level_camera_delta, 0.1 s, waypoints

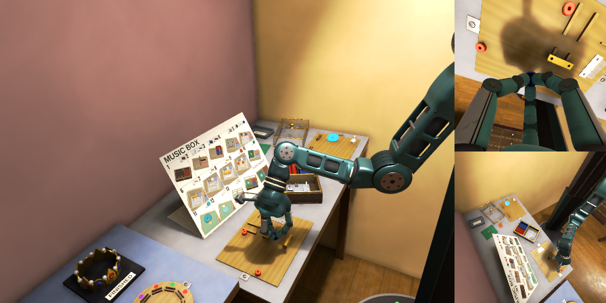R 68 663 686, 0 100 0, 65 0 76, 6, tips 0 -10 152, 10 6 152, -11 6 152. Base. Camera 734, -5 48 87, 99 10 0

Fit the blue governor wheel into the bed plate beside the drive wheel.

R515495547499502501494t500508495i489494494m511493493 B501500500
